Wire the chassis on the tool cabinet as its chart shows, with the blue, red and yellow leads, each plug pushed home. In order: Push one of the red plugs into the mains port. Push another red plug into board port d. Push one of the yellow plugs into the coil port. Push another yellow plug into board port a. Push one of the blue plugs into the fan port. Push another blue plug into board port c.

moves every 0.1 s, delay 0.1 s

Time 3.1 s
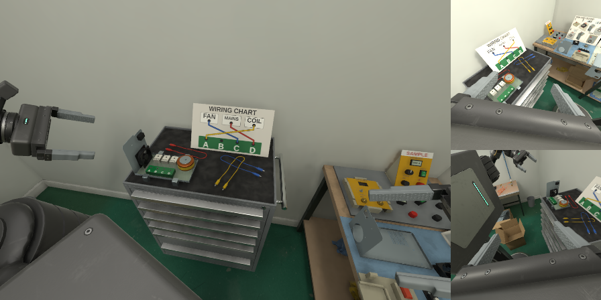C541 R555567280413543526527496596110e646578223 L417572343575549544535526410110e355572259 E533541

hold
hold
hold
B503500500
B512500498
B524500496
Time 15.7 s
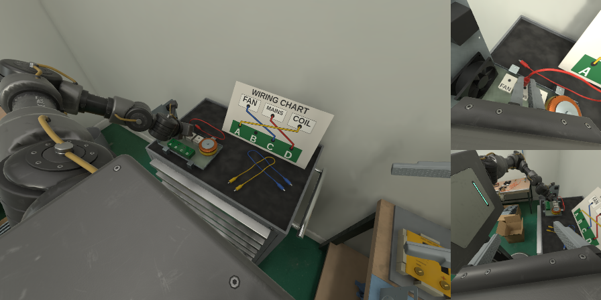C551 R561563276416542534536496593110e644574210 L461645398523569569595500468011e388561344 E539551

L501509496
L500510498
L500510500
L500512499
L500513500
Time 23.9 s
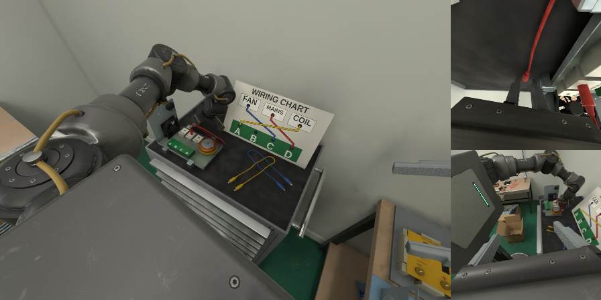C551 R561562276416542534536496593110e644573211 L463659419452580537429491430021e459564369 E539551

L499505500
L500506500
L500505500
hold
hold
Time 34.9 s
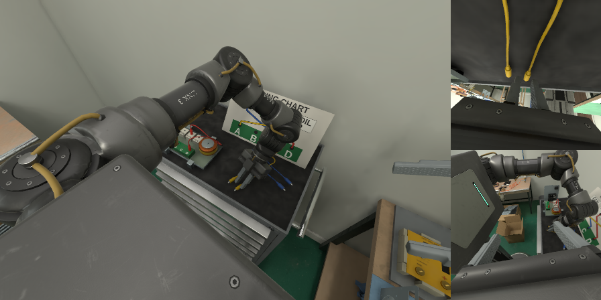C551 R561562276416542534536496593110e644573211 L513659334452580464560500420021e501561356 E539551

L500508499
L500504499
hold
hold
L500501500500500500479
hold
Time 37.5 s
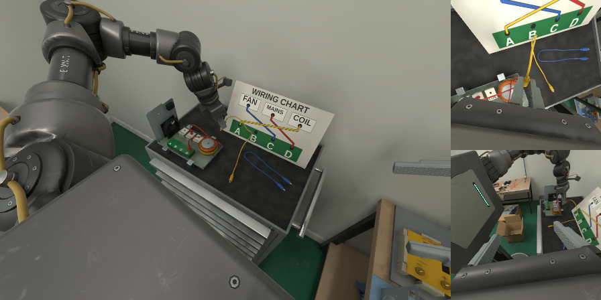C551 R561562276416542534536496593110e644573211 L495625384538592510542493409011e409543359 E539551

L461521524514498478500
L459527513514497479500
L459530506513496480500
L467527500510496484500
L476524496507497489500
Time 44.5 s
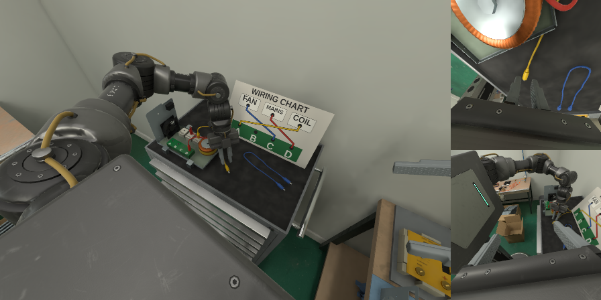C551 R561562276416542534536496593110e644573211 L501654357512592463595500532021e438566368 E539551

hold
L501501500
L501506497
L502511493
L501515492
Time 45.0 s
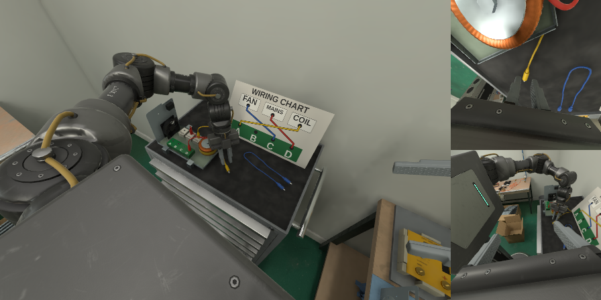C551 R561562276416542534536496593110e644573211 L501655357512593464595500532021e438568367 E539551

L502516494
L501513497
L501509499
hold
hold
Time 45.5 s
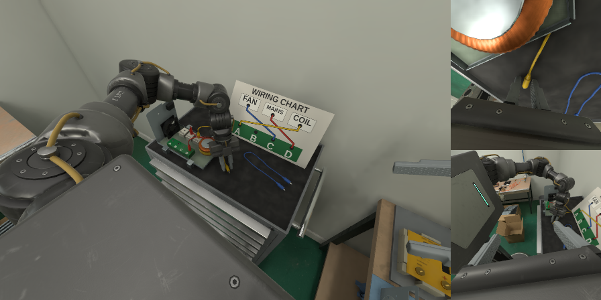C551 R561562276416542534536496593110e644573211 L502662355512593464595500532021e440571367 E539551

hold
L500502500500500501479
hold
L499502500
hold
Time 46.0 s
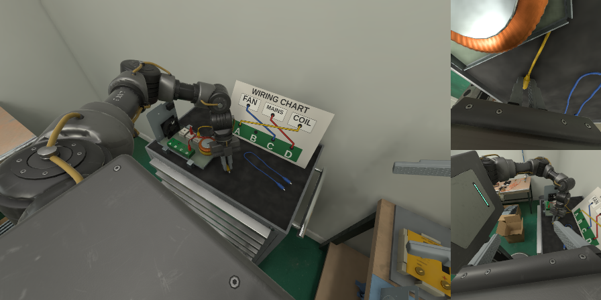C551 R561562276416542534536496593110e644573211 L502662355512593464595500532011e440571367 E539551

hold
hold
hold
hold
L500495499
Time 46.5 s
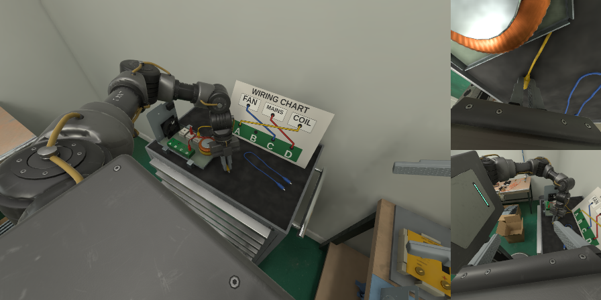C551 R561562276416542534536496593110e644573211 L502662355512593464595500532011e440571367 E539551

L501486496500499500500
L507470490502498495500
L512460483504497490500
L510461482506497484500
L505468485508497478500
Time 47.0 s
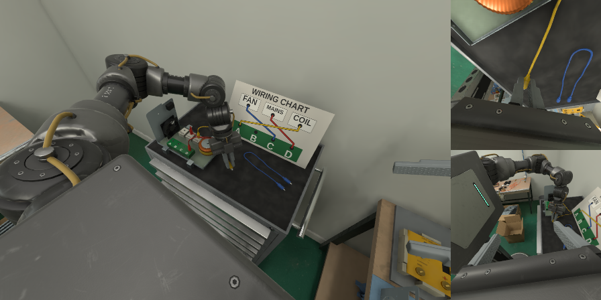C551 R561562276416542534536496593110e644573211 L506647349525592471593486535011e429566366 E539551

L500471488509499475500
L494472491510501474500
L486472496512505474500
L477471501516509475500
L464473509519513479500
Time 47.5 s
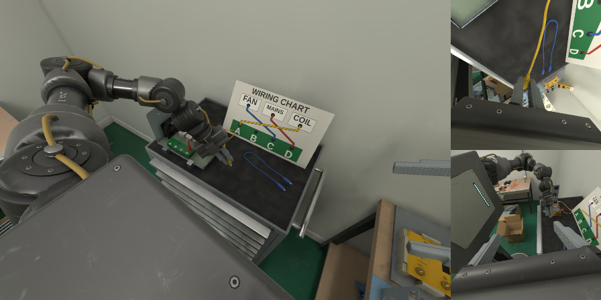C551 R561562276416542534536496593110e644573210 L501631345563576486577440521011e397561351 E539551

L453476517522515483500
L447483525526516488500
L445491530528515493500e464476458
L446497533530513498500e472482462
L448501535532510500500
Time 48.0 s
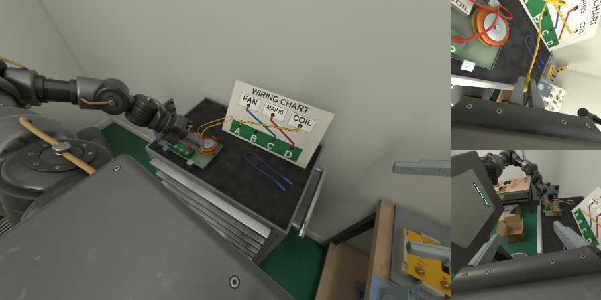C551 R561562276416542534536496593110e645573211 L474623358575566501563429469011e374548328 E539551

L453506533533507502500
L458509531533505503500
L466511527532502504500
L471512525532500503500
L476513523531498502500
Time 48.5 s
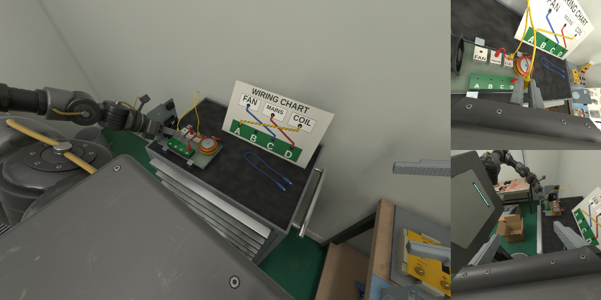C551 R561562276416542534536496593110e644573211 L453628374572560534562464430011e368544318 E539551

L480514521530497501500e501514505
L481517521529496500500e508521518
L481521522526496500500e521524535
L485524519517497500500e525524539
L492524515e522522532
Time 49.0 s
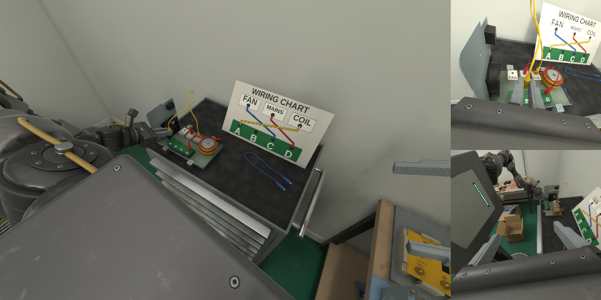C551 R561562276416542535537496593110e645573211 L442638385569539561566500425011e375554329 E539551

L497518508502499499500
L500509502
L500503499
hold
hold
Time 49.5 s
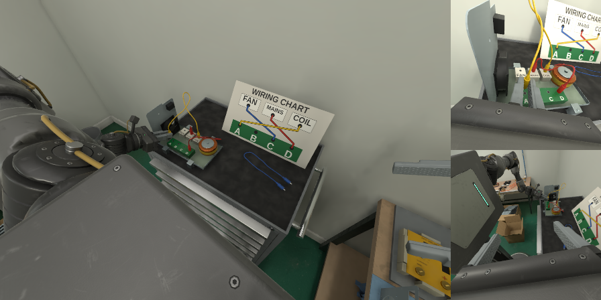C551 R561562276416542534536496593110e644573211 L441643388569537562567500426011e379558335 E539551

hold
hold
hold
hold
hold
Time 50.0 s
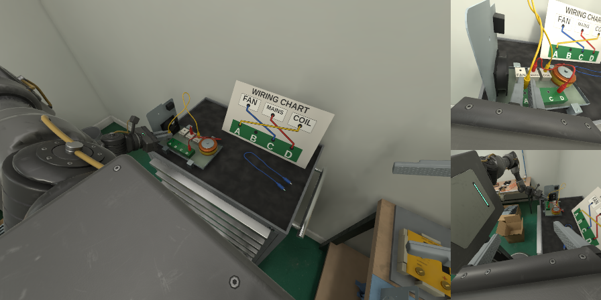C551 R561562276416542534536496593110e644573211 L441643387569537562567500426011e379558334 E539551

hold
hold
L501502500
L503505499
L503507498
L503507498
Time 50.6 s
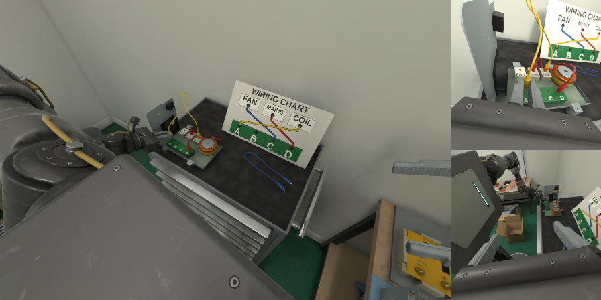C551 R561562276416542534536496593110e644573211 L442644387569537562567500426011e380560336 E539551

L502507499
L500507499
L500506499
L500506500e502506500
hold
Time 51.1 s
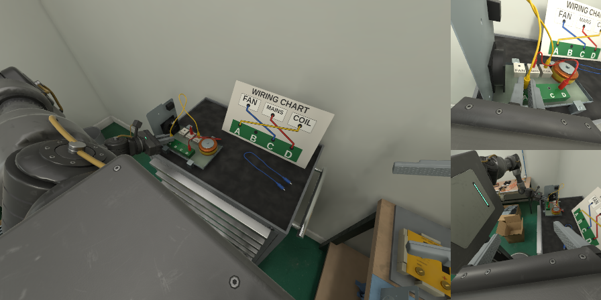C551 R561562276416542534536496593110e644573211 L443648387569537562567500426011e382563338 E539551

L500502500
hold
hold
L500504500
L500506500
L500508500
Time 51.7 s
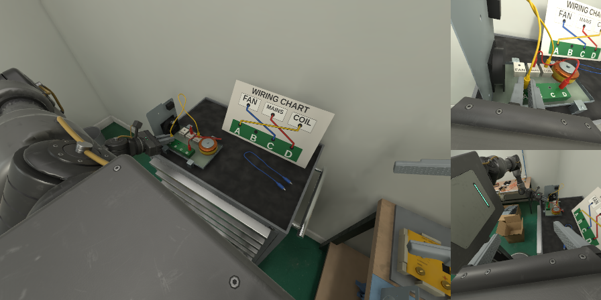C551 R561561276416542534536496593110e644573211 L443648387569536562567500426011e382563338 E539551

L500510500
L500512500
L500512500
L500509500
hold
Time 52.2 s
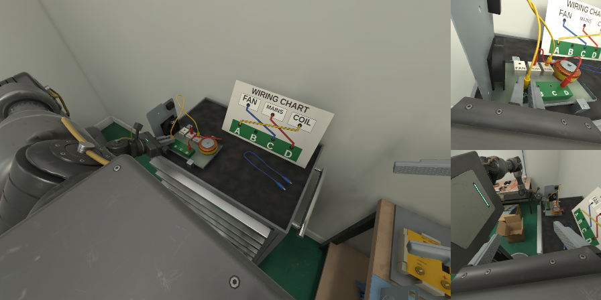C551 R561561276416542535536496593110e644573211 L442649387569535563567501426011e383566339 E539551

hold
hold
L500504500
L500500500
L500499500
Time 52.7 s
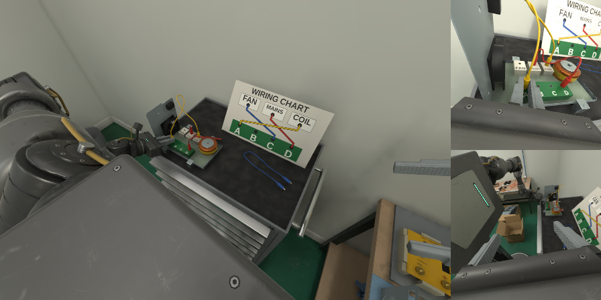C551 R561561276416542534536496593110e644573211 L442649387569536562567500426011e383564338 E539551

L500498500
L500498500500500500500
hold
L500500500500500500500
hold
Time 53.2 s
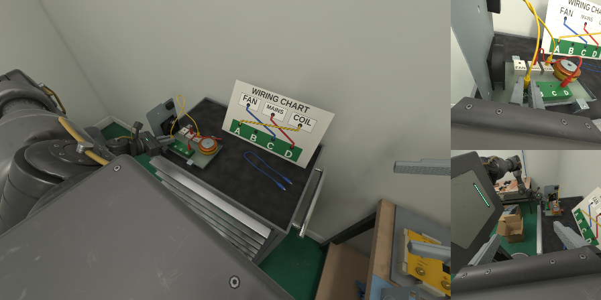C551 R561561276416542534536496593110e644573211 L443649387569537562567500425011e382564338 E539551

hold
hold
hold
L500500499500500500510
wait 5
L495496496
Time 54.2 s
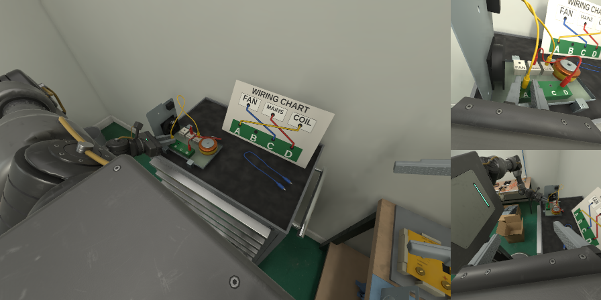C551 R561561276416542534536496593110e644573211 L443649386569537562567500426021e382564338 E539551

L488492490
L475486479
L468478470
Re500500500 L480464476498500500500e483461479
L502455487494501500500
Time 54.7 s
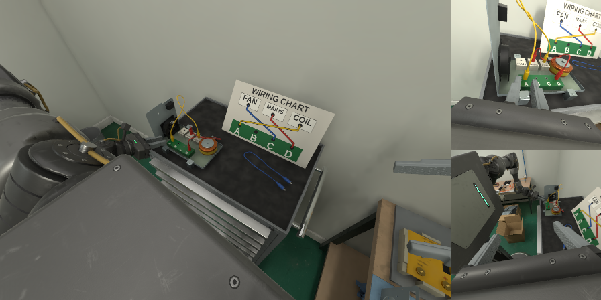C551 R561561276416542534536496593110e644573211 L433643378569538562567500426021e377557333 E539551

L526463493484503500500
L544476494475504500500
L553485492470503499500
L556488491469501499500
L559490489468498498500
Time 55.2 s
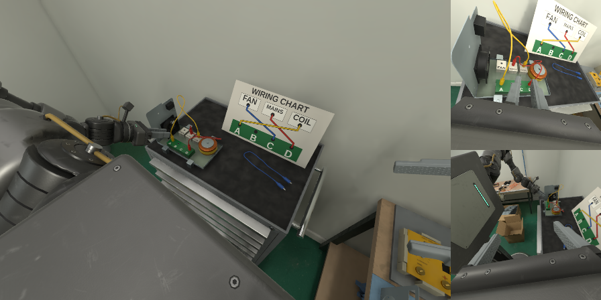C551 R560561276416542534536496593110e644573211 L450627373571557541564471429021e373534324 E539551

L561491487467496498500
L562493486468494498500
L563496485469491499500
L563500482469489500500
L560504481469487501500
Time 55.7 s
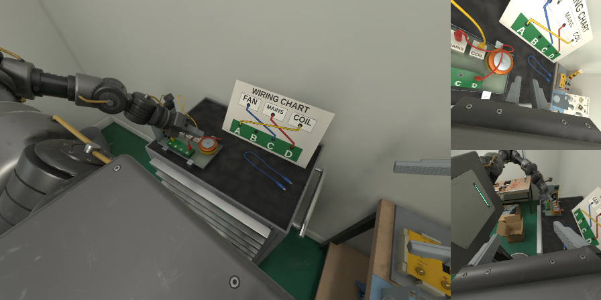C551 R561561276416543534536496593110e645573211 L484623365571569511568436465021e382552339 E539551

L559508479470486503500
L559512477470486506500e557550538
L558516476471486508500e565542535
L557519475471486510500e569536530
L556523475471486511500
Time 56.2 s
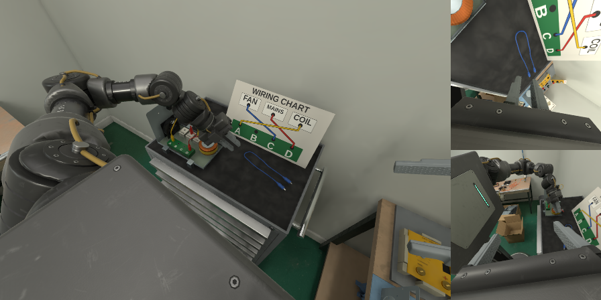C551 R561561276416543534537496593110e645573211 L516629353565575489576438521021e413577357 E539551

L553525476472488513500
L549526476472490514500
L545526478472492514500
L541528480474494514500
L537529482477495513500
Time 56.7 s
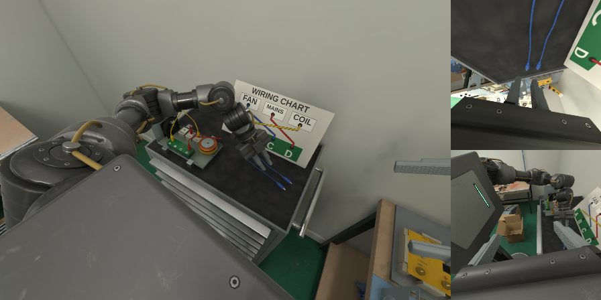C551 R561561276416543534536496593110e644573211 L542643341551576459578479559021e450590362 E539551

L525523488485497509500
L512514494494499504500
L503506498
hold
L499500500
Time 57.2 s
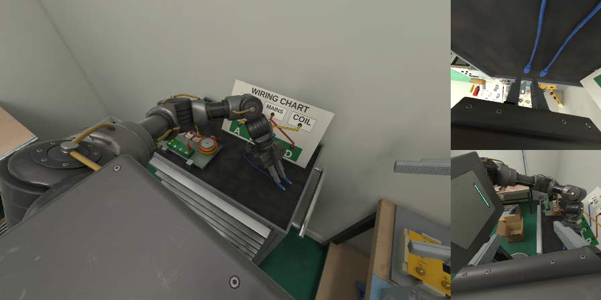C551 R560561276416542534536496593110e644573211 L551652336544572446578500563021e462594360 E539551

hold
hold
hold
L502506498e503499496
L504513495499500500500
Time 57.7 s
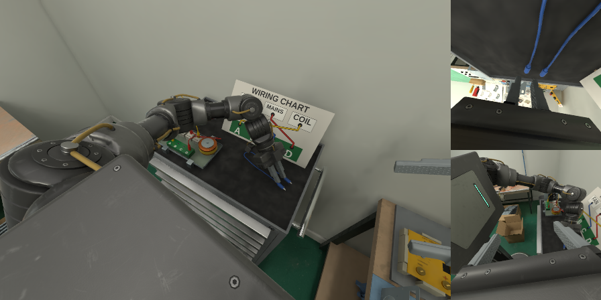C551 R561561276416542534536496593110e644573211 L552652336544572447577500563021e462594359 E539551

L505517494
L503518495500501500500
L503513498
L501509499500500500500
L500504500
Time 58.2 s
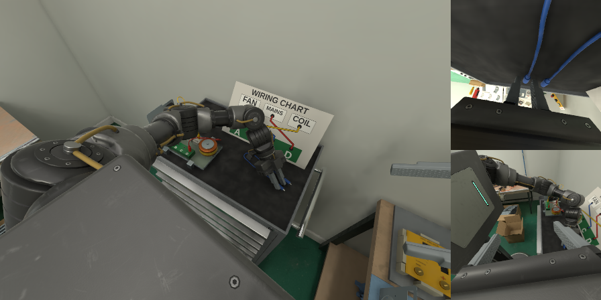C551 R561563276416542534536496593110e644574210 L554662334543572445578500562021e466599356 E539551

hold
hold
L499502500500500500479
hold
hold
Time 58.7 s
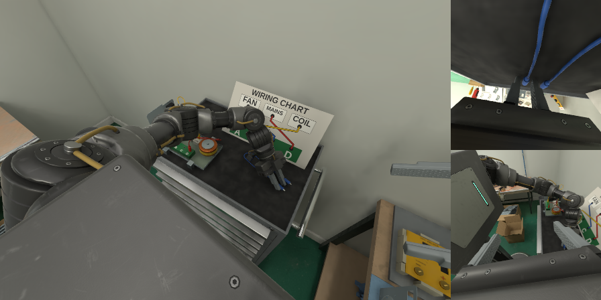C551 R561563276416542534536496593110e644574210 L554662334544571445578500563021e466599357 E539551

hold
hold
hold
L499495501
L497487504
L488475514501500500500
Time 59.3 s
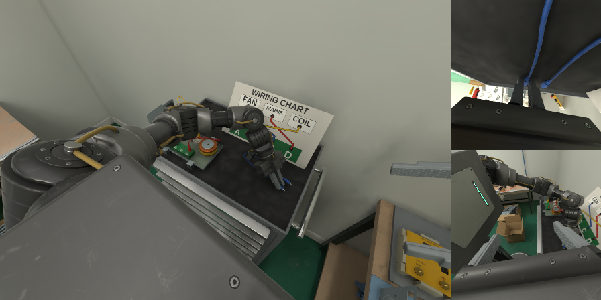C551 R561563276416542534536496593110e644574210 L553660335544572446578500563010e464598357 E539551

L478466524503501500500
L469465532509503499500
L464468536516505498500e465463517
L462473537521507497500e462461515
L462475537525508497500
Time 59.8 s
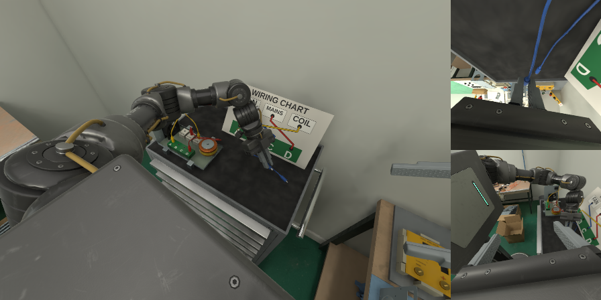C551 R561563276416542534536496593110e644574210 L539644350543579457581487558010e452586363 E539551

L460477537526509498500
L458477537526510498500
L456478538525510499500
L454479538525510500500
L453480538524510500500
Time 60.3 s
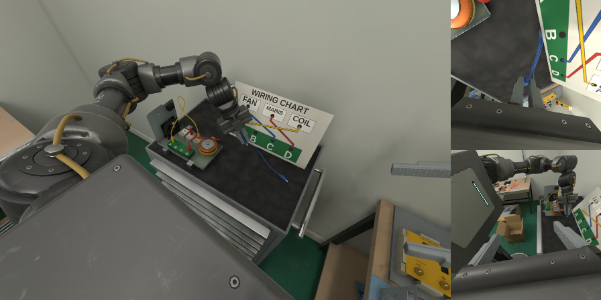C551 R561563276416542534536496593110e644574210 L514631372542591494588461527010e426568365 E539551

L454481536522510501500
L452483536522510502500
L450485535522510504500
L447488533522510505500
L446492531522509506500
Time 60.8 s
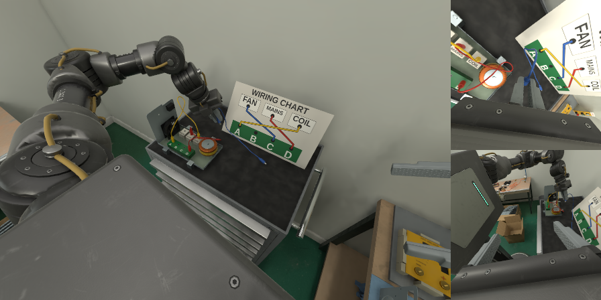C551 R561563276416542534536496593110e644574210 L487622391539589524592462493010e403560355 E539551

L445498528522507508500
L444504525523504510500
L448515520523500512500
L455525514521496513500
L466533508518490512500
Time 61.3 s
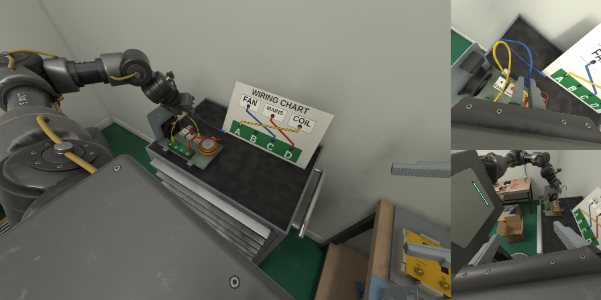C551 R561563276416542534536496593110e645574211 L460627403523579556597487477010e387556343 E539551

L475538504516486510500
L485536501511488506500
L492529500506491503500
L497518499503495501500
L500509499
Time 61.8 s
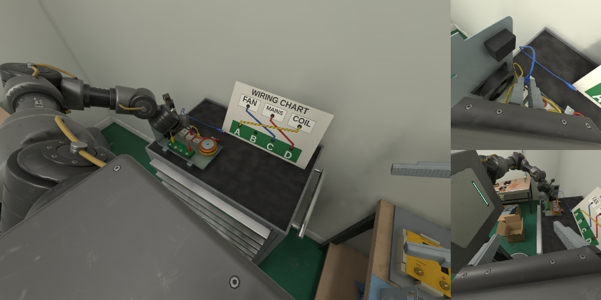C551 R561563276416542534536496593110e644574210 L452642404504570572600500494010e389562344 E539551

hold
L501501499
hold
hold
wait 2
L500501499500498500500
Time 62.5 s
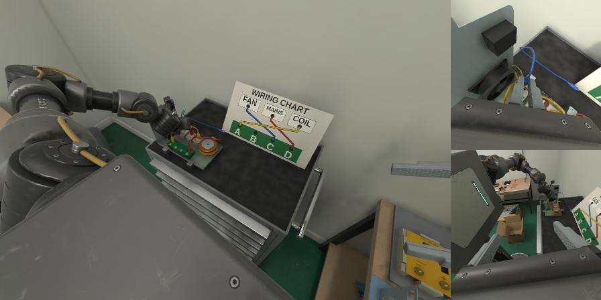C551 R561563276416542534536496593110e644574210 L452644404504569572600500494010e390563345 E539551

L501503499499496500500
L502505499499495500500
L502506498499495500500
L502505497499496500500
L501504497
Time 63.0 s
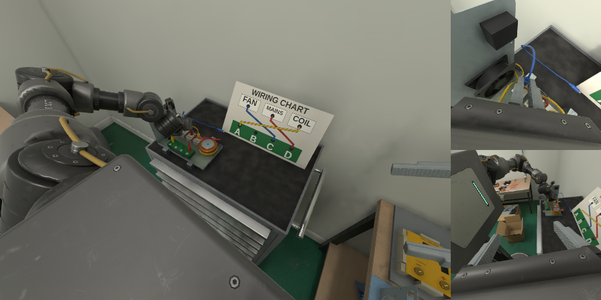C551 R561563276416542534536496593110e644574210 L452646403499570571600500501010e393566348 E539551

L500503497500499500500
L500504497
L500505498
L500505499
L500505500
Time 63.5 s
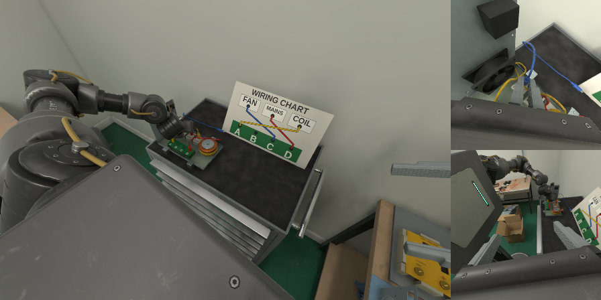C551 R561563276416542534536496593110e644574210 L453648402498570571600500503010e394568348 E539551

L500504500
L500503499
hold
hold
L500505499
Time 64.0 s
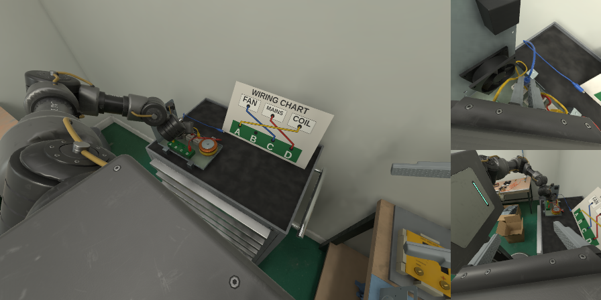C551 R561563276416542534536496593110e644574210 L452649402498570571600500503010e394568348 E539551

L500507499
L500509499
L500511499
L500513499
L500513500
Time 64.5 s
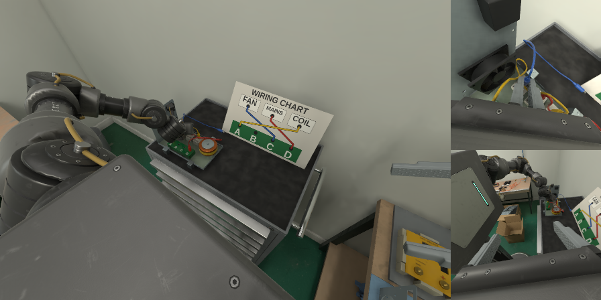C551 R561563276416542535536496593110e644574211 L452651403498569573600500504010e394569349 E539551

L500512499
hold
hold
L500514499
L500515499
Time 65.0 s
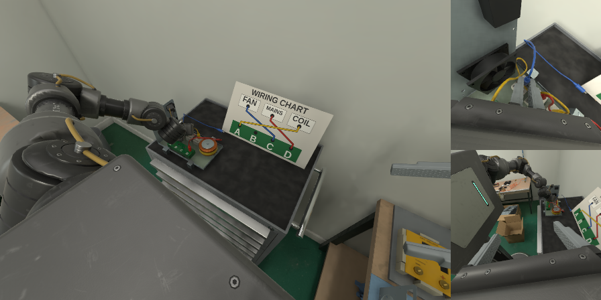C551 R561563276416542535536496593110e644574211 L452651403497568573600500504010e394569349 E539551

hold
hold
hold
L500509500
L500504500496501500511
L500503500
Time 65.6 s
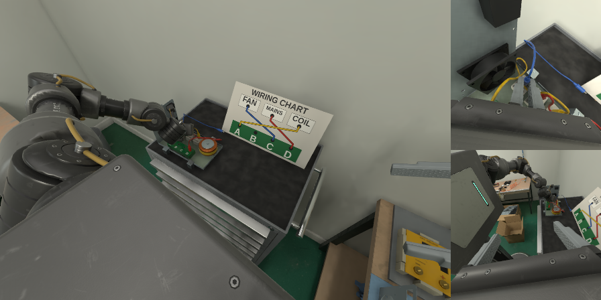C551 R561563276416542535536496593110e644574211 L452651403497569573600500504010e394569348 E539551

hold
L501501500
hold
L501499499
hold
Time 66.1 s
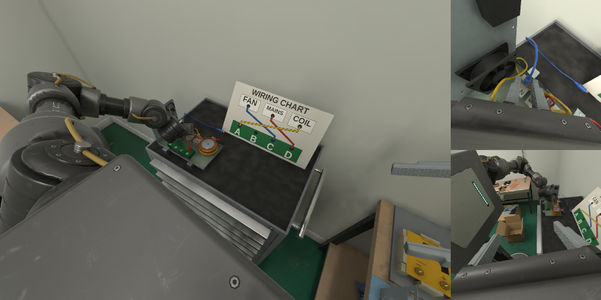C551 R561563276416542534536496593110e644574210 L452651402498570571600500503021e394569348 E539551

hold
L501498500
L501496500499500500500
L501495501
L501495502
L500496503
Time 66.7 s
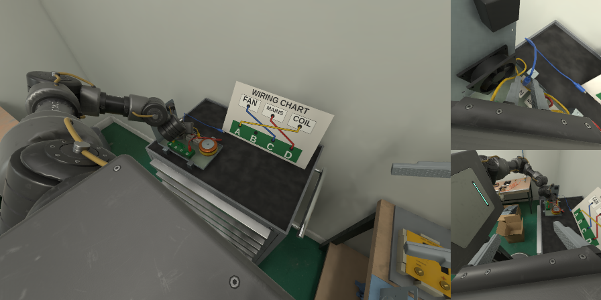C551 R561563276416542534536496593110e644574210 L453650403498571571600500503021e394569348 E539551

L500497504
hold
hold
hold
L500499500500500500479
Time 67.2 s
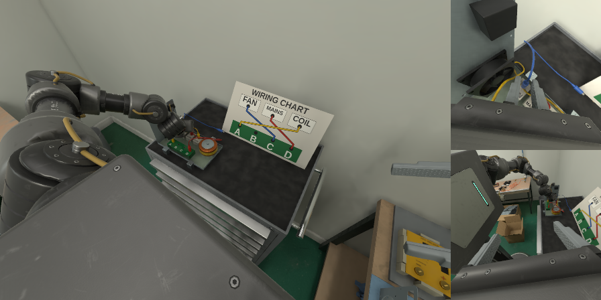C551 R561563276416542534536496593110e644574210 L453649404498571571600500503021e395568348 E539551

hold
L500500500
hold
hold
hold
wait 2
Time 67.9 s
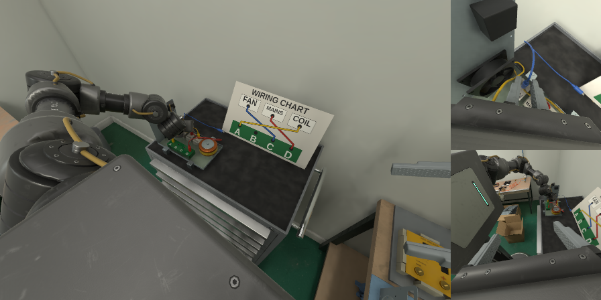C551 R561563276416542534536496593110e644574210 L453649404498571571600500503012e394568348 E539551

hold
hold
hold
hold
L501498499
L501496499
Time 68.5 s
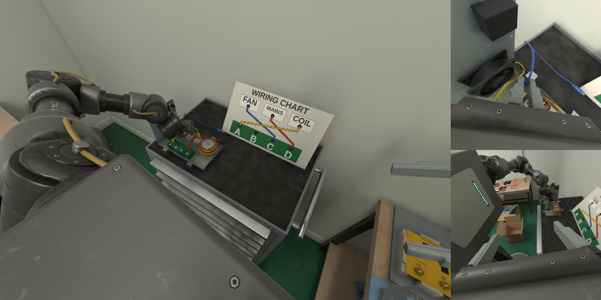C551 R561563276416542534536496593110e644574210 L453649404497571571600500503010e395568348 E539551

L501493500
L501491500501501499500
L502490501
L503494502
L502498504
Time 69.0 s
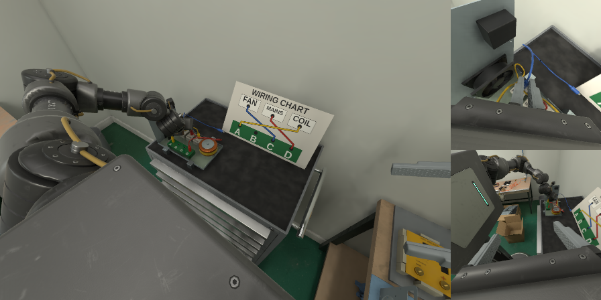C551 R561563276416542534536496593110e644574211 L453646405499570571600500502010e394567348 E539551

L501499505
hold
L500499501
hold
hold
